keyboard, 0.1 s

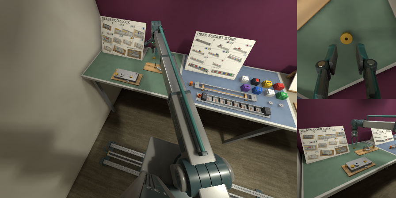R 54 694 898, 0 100 0, -62 0 78, 31. Camera 1642, 0 86 50, 100 0 0

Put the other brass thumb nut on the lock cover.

> f4
